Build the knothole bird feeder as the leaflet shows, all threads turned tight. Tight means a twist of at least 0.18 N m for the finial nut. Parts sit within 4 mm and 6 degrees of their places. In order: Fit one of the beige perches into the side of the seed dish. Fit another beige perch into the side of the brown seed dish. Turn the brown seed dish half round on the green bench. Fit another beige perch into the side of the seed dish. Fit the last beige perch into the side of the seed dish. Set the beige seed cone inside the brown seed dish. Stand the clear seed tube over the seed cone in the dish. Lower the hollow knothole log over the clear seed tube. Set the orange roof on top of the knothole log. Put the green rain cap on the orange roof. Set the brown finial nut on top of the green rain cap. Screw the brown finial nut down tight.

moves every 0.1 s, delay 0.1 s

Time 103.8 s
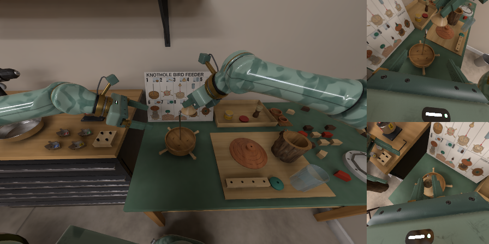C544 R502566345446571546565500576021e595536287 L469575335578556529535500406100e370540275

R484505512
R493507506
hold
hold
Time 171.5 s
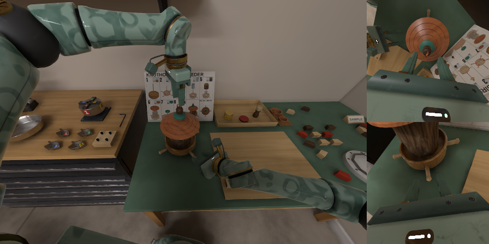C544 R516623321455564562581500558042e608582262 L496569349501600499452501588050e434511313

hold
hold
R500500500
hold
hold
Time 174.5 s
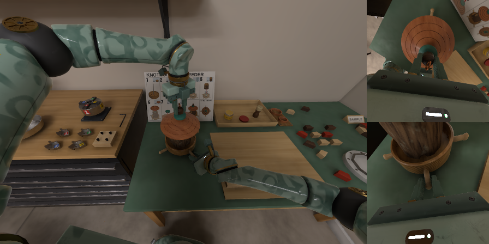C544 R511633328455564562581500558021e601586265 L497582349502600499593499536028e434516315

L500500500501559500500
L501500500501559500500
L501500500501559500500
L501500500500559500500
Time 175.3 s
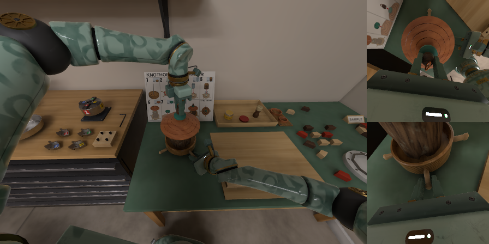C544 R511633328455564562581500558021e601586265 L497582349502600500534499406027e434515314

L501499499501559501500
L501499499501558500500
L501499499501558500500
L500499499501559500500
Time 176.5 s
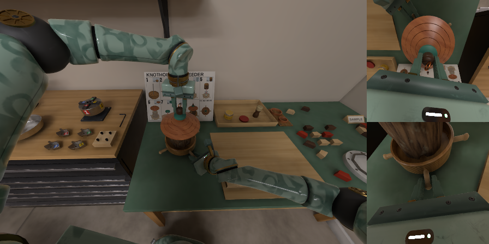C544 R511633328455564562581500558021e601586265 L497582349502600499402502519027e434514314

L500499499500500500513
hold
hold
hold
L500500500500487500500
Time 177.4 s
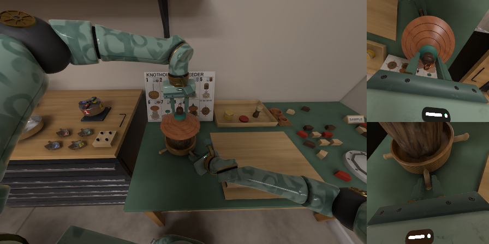C544 R511633328455564562581500558021e601586265 L497582349502600500406501467040e434514314

L500500499500441499500e499498499
L500500500499441499500
L500499500499441499500
L500499500499441500500
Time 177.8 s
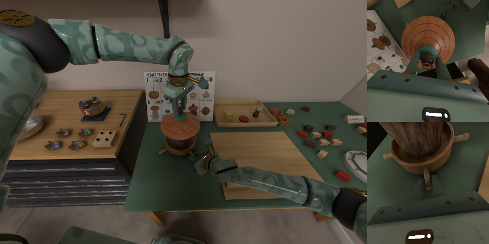C544 R511633328455564562581500558021e601586265 L497582349502600499462500407040e434514314

L499500499500441500500
L500500499500441500500
L500499499500442499500
L500499500500442499500
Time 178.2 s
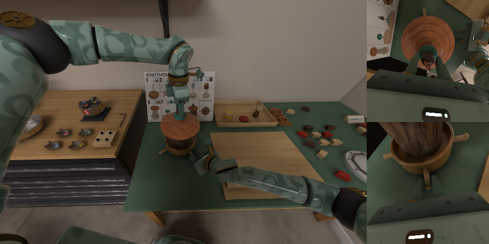C544 R511633328455564562581500558021e601586265 L497582349502600500535499406040e434514314

L500500500500441499500
L500500499499441500500
L500500499499441500500
L500499500500441500500
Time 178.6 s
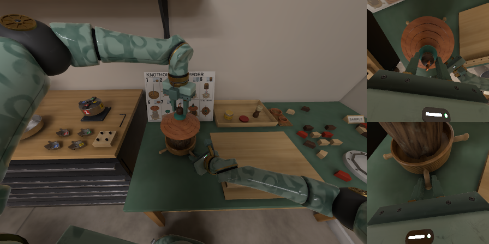C544 R511633328455564562581500558021e601586265 L497582349502600500593498464040e434515314

L500499500500441499500e499500500
L500499499500442499500
R500500499 L499500499499442499500
L500500499499441500500
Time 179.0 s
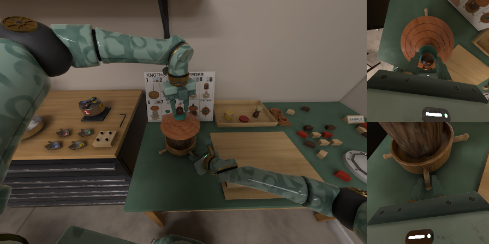C544 R511633328455564562581500558021e601586265 L497582349502600500589498546040e434516315

L500500500499441500500
L500499500500441500500
L499499499500441499500
L500499499499441499500e500500500
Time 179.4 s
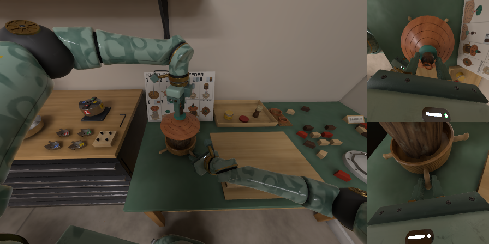C544 R511634328455564562581500558021e601586265 L497582349502600500525500597040e433517315

L500500499499441499500
L500500500500454500500
L500499499500477500500
L500499499500494500460
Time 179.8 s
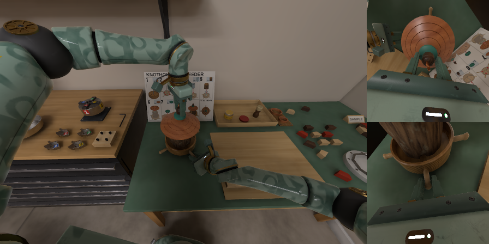C544 R511633328455564562581500558021e601586265 L497582349502600500449501586040e433517315

hold
hold
L500500499500500500500
L500500499500513500500
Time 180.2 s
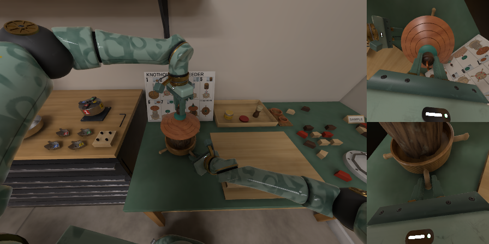C544 R512633328455564562581500558021e601586265 L497582349502600500444501583027e433517315

L500500499500535500500
L500500499500552501500
L500500499501558501500
L500500499501559501500
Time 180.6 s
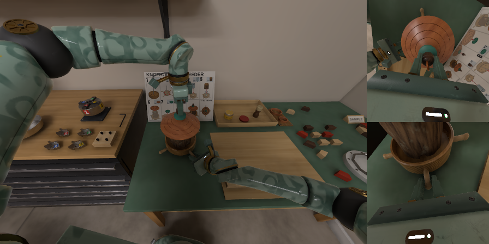C544 R512633328455564562581500558021e601586265 L497582349502600499504501600027e433517315

L500500500501559501500
L500500499501558500500
L500500499501559500500
L500500500501559500500
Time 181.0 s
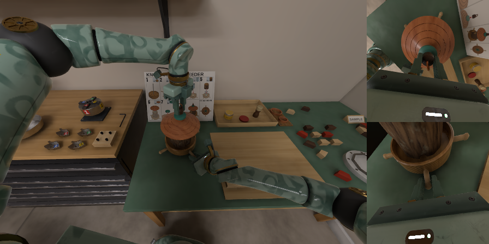C544 R511633328455564562581500558021e601586265 L497582349502600499570500571027e434516315

L500500500502559500500
L500500500502559500500
L500500500501559500500
L500500499501559500500
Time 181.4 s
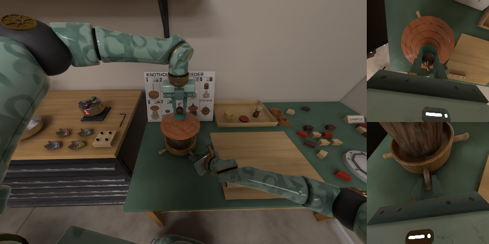C544 R511633328455564562581500558021e601586265 L497582349502600499599498484027e434515314

L500500499501559500500
L500500499501559500500
L500500499501559500500
L500500499501559501500
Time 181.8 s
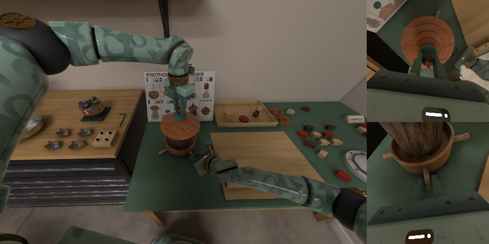C544 R511633328455564562581500558021e601586265 L497582349502600499562498422027e434515314

L500500500501559501500
L500500500501559501500
L500500499501559500500
L500500499501559500500
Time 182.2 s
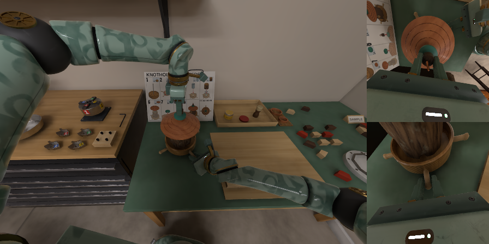C544 R511633328455564562581500558021e601586265 L497582349502600499483499402027e434514314

L500500500501559500500
L500500499501559500500
L500500499502559500500
L500500500502559500500
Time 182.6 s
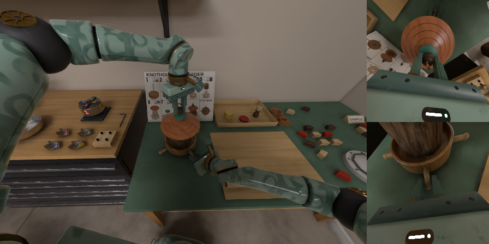C544 R511633328455564562581500558021e601586265 L497582349502600499415501448027e435514314

L500500499501559500500
L500500499500546500500
L500500499500524500500
hold
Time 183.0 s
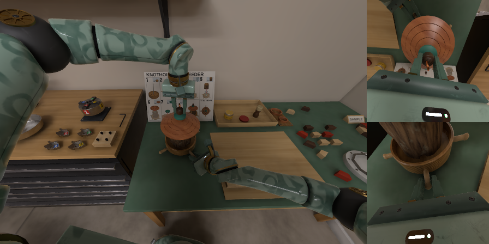C544 R511633328455564562581500558021e601586265 L497582349502600499402502518027e434514314

hold
hold
L500500499500500500513
hold
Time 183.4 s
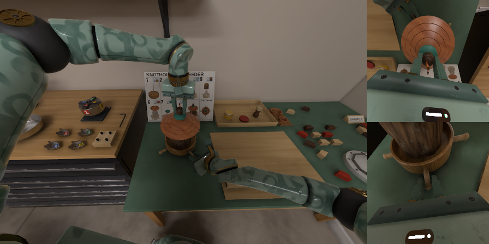C544 R511633328455564562581500558021e601586265 L497582349502600499402502519028e434514314

hold
hold
L500499500500487500500
L500499500500465500500
L500499500500448500500
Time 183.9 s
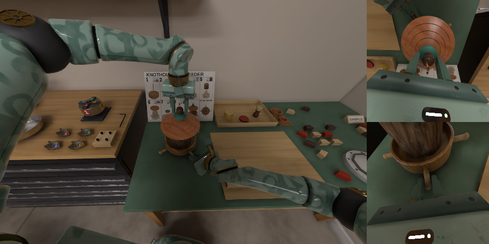C544 R511633328455564562581500558021e601586265 L497582349502600499400502506040e435514314

L500500499500442499500
L500500499500441499500
L500499500500441499500e499498499
L500499500499441500500
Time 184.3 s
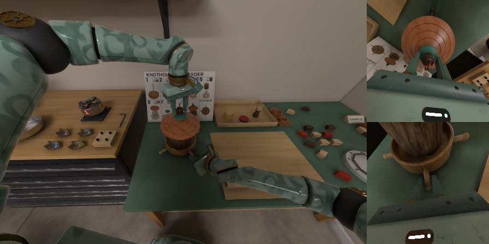C544 R512633328455564562581500558021e601586265 L497582349502600500428501431040e434514314

L500499499499441500500
L500500499500441499500
L500500500500441499500
L500500500500442499500
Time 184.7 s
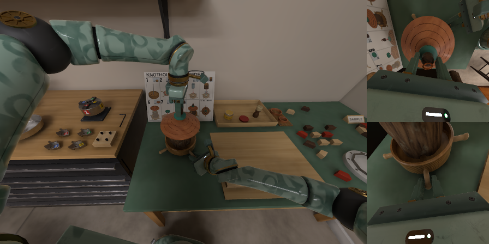C544 R511633328455564562581500558021e601586265 L497582349502600500504500400040e434515314

L500500499499442500500
L500499499499441500500
L500499499500441500500
L500499500500441500500
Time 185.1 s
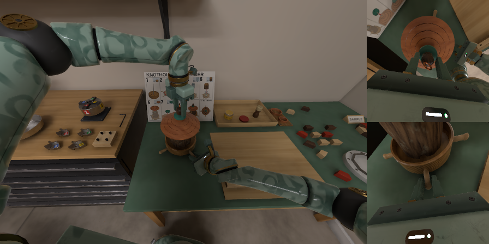C544 R511633328455564562581500558021e601586265 L497582349502600499570498429040e434515314

L500500500500441499500
L500500500500442499500e499500500
L499500499499442500500
L499499499499441500500
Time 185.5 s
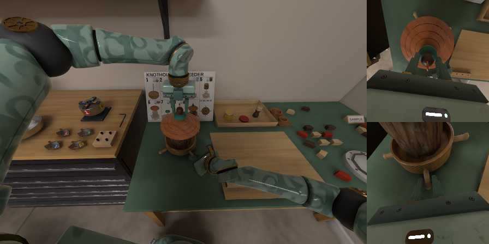C544 R512634328455564562581500558021e601586265 L497583349502600500599498515040e434516315

L500500499500441500500
L500499500500441499500
L500499499500441499500
L500499499499441499500
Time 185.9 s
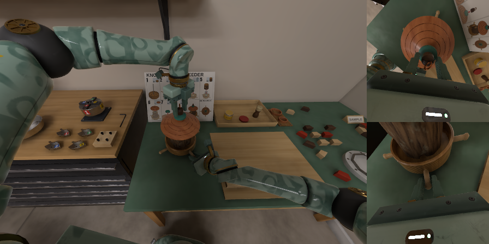C544 R512634328455564562581500558021e601587265 L497583349502600500562499578040e433517315

L500500499499441500500e502500500
L500500500499441500500
L500499500500441500500
L500498500500454499500
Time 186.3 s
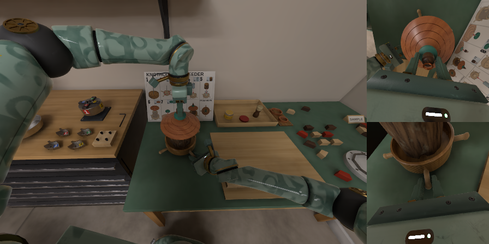C544 R511633328455564562581500558021e601586265 L497582349501600499483501599040e434516315

L499500499500477499500
L500500499500493500460
L500500499
hold
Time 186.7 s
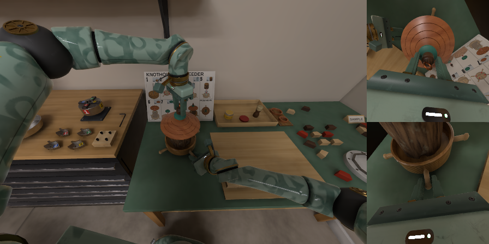C544 R512633328455564562581500558021e601586265 L497582349502600500444501583038e433517315

hold
L500500499500513500500
L500500499500535500500
L500500499500552500500
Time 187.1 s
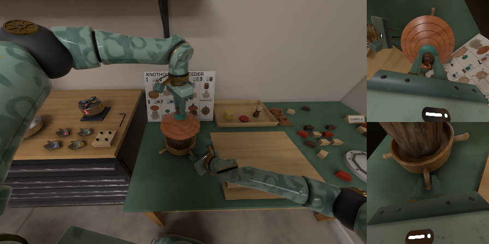C544 R511633328455564562581500558021e601586265 L497581349502600500449501586027e433517315

L500500499501558501500
L500500499501559501500
L500500500501559501500
L500500500501559500500
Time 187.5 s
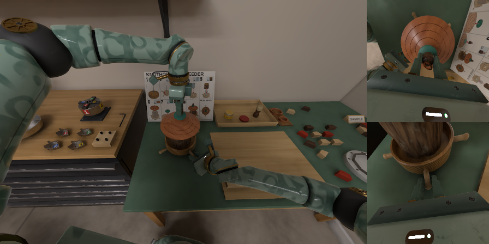C544 R511633328455564562581500558021e601586265 L497582349502600499535500594027e434516315

L500500500501559500500
L500500500501559500500
L500500500502559500500
L500500500502559500500
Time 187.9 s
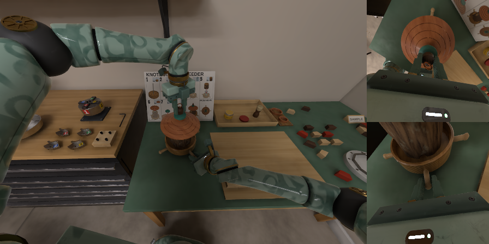C544 R511633328455564562581500558021e601586265 L497582349502600499593499536027e434515314

L500500500501559500500
L500500500501559500500
L500500500501559500500
L500500500501558500500
